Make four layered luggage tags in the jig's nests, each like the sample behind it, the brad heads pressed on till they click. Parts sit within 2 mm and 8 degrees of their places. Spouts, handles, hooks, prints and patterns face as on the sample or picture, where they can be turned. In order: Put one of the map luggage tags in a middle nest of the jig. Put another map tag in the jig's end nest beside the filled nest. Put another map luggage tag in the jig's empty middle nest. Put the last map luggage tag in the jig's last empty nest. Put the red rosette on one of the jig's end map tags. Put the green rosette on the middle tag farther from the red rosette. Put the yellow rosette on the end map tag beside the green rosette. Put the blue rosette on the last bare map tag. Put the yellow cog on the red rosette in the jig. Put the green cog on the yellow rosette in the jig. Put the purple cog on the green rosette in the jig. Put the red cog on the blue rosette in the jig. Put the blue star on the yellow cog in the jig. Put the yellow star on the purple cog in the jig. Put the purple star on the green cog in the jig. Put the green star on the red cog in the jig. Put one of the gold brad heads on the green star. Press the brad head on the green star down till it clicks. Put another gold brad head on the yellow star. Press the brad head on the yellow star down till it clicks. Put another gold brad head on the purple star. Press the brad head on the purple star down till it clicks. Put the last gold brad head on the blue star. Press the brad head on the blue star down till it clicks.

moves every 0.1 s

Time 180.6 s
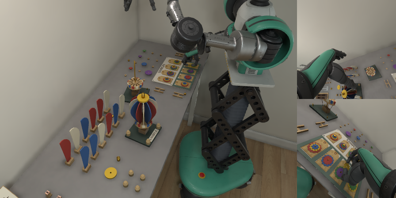C543 R571730579500600496401501514010t517529607i518563608m507545563r490542556l478541551e673650587 L495606516500600500599500488096t515512623i521394624m504394625r487393622l472396602e535600440

R514520501
R505514500
R501508500
R500504500
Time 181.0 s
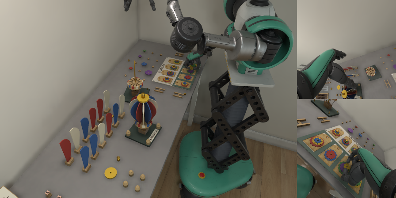C543 R574735579500600496401501514010t517529607i518563608m507545563r490542556l478541551e674650585 L495606516500600500599500488096t515512623i521394624m504394625r487393622l472396602e535600440

hold
hold
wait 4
R499501500500499499500
R498502500
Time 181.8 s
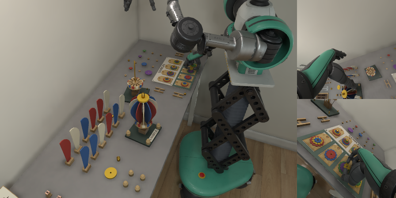C543 R574735579501600496401501513010t517529607i518563608m507545563r490542556l478541551e674650585 L495606516500600500599500488096t515512623i521394624m504394625r487393622l472396602e535600440

R498503500500499499500
R499503500500500499500
R500504500
R501504500
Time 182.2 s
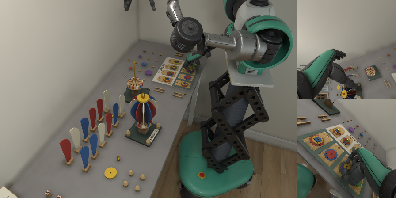C543 R573736579502600496401503513010t517529607i518563608m507545563r490542556l478541551e672651586 L495606516500600500599500488096t515512623i521394624m504394625r487393622l472396602e535600440

R501504500
hold
R499502500
R499502500
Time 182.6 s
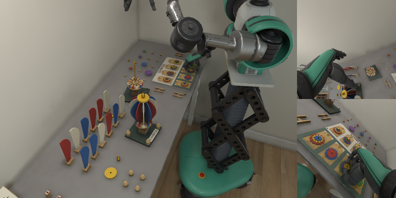C543 R573738579502600496401503513010t517529607i518563608m507545563r490542556l478541551e672652586 L495606516500600500599500488096t515512623i521394624m504394625r487393622l472396602e535600440

hold
R500501500
hold
hold
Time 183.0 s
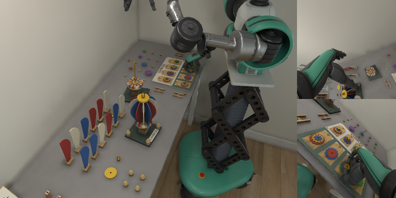C543 R573739579502600496401503513010t517529607i518563608m507545563r490542556l478541551e672652586 L495606516500600500599500488096t515512623i521394624m504394625r487393622l472396602e535600440

hold
Rt500503498i501496498
R500501500t499500500i500499500
Rt500499500i500501500
Rt500498500i500502500
Rt500497500i500503500
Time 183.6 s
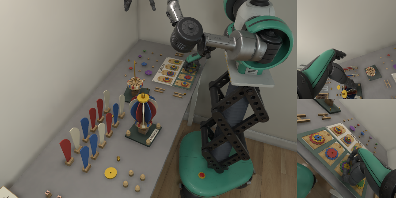C543 R573739579502600496401503513012t517528607i518564608m507545563r490542556l478541551e672652586 L495606516500600500599500488096t515512623i521394624m504394625r487393622l472396602e535600440

Rt500496500i499506500m500499505r500499504l500500503
Rm500500506l500499503
Rt500499499i500503499m500500506r500499507l501498506
Ri500500499m500500506
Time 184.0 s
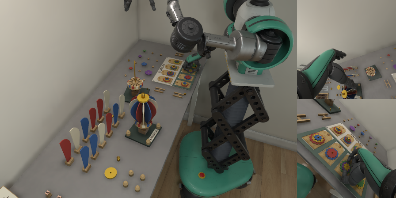C543 R573739579502600496401503513018t517524607i517570608m507544568r490541560l478540554e672652586 L495606516500600500599500488096t515512623i521394624m504394625r487393622l472396602e535600440

Rr500500504l501499504
Rm500500503
R500498500r500500502
R500496500
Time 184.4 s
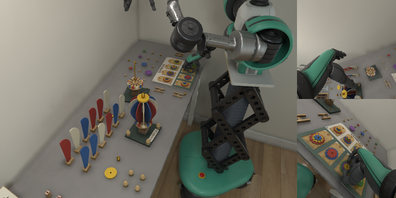C543 R573739579502600496401503513017t517524606i517569607m507544574r490540565l479539559e672652586 L495606516500600500599500488096t515512623i521394624m504394625r487393622l472396602e535600440

R500493500
R500491499
R496487501500501500500t500499500i500501500
R491482505500502500500
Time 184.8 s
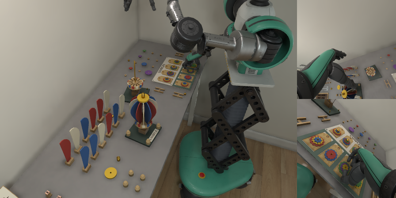C543 R573735579502600496401503513018t517524606i517570607m507544574r490540566l479539559e672651586 L495606516500600500599500488096t515512623i521394624m504394625r487393622l472396602e535600440

R479480511500504500500
R466483517501507500500
R455488523501508500500
R451494525501508500500
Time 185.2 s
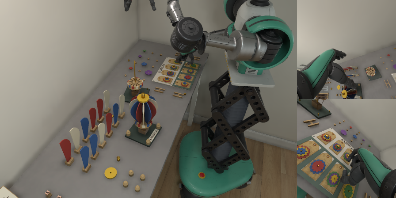C543 R560728586502600497402502522019t517523606i517570607m507544574r490540566l479539559e665657589 L495606516500600500599500488096t515512623i521394624m504394625r487393622l472396602e535600440

R450497526501508500500
R450499526501508500500
R451499525501508500500e454520508
R451500525501508501500e454517506
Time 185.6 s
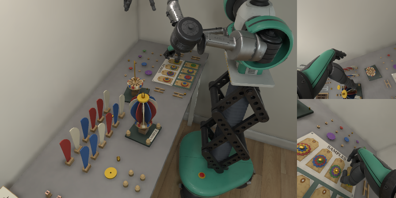C543 R540728597502600497405503533019t517523606i517570607m507544574r490540566l479539559e647667593 L495606516500600500599500488096t515512623i521394624m504394625r487393622l472396602e535600440

R451499526501509501500
R451500526501509501500
R450499525501508500500
R450500525501508500500
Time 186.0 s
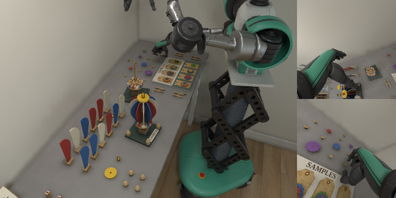C543 R521728608501600498410502544019t517523606i517570607m507544574r490540566l479539559e627672594 L495606516500600500599500488096t515512623i521394624m504394625r487393622l472396602e535600440

R450499525501508501500
R450500525501508501500
R451502525502508501500
R452505525502509501500
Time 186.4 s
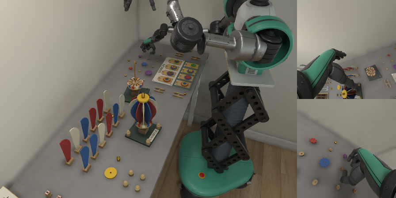C543 R501728619501600498416502554019t517523606i517570607m507544574r490540566l479539559e605673592 L495606516500600500599500488096t515512623i521394624m504394625r487393622l472396602e535600440

R461510520502508500500
R473514514501506500500
R486515508501504501500
R495512503
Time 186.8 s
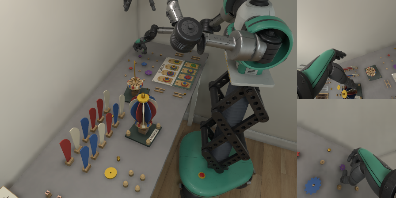C543 R489733626501600499421502561019t517523606i517570607m507544574r490540566l479539559e588669588 L494606516500600500599500488096t515512623i521394624m504394625r487393622l472396602e535600440

R500507500
R501504500
hold
hold
